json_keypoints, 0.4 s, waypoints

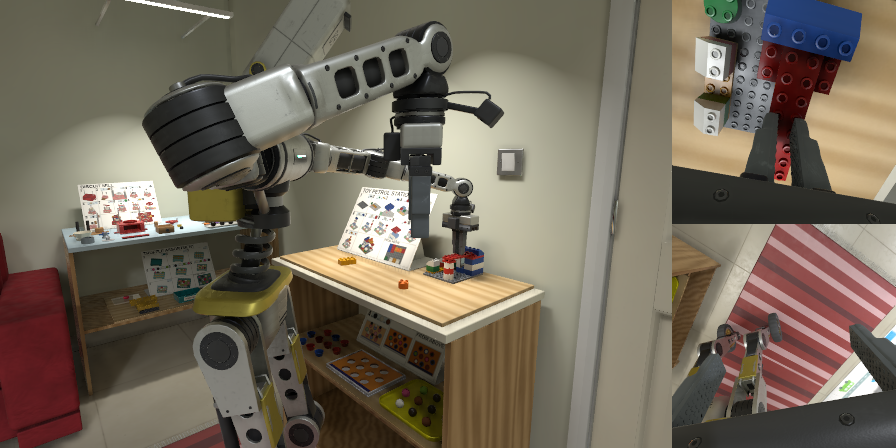R 349 -331 350, 0 0 -100, 0 -100 0, 110. L 524 468 108, -1 -1 -100, 71 -71 0, 13. Base. Camera 323 -863 442, -15 97 -18, 99 15 -2
{"right": {"points": [348.6, -330.7, 469.7, 348.7, -265.7, 349.7, 348.7, -395.7, 349.7]}, "left": {"points": [525.2, 468.5, 227.8, 535.7, 456.0, 107.8, 512.6, 479.2, 107.8]}, "base": [0.0, 0.0, 0.000]}

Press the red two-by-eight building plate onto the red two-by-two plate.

{"right": {"points": [348.8, -330.5, 470.4, 348.9, -265.5, 350.4, 348.8, -395.5, 350.4]}, "left": {"points": [509.0, 451.6, 238.1, 520.4, 439.4, 118.1, 497.4, 462.6, 118.1]}, "base": [-0.1, 0.0, 0.000]}
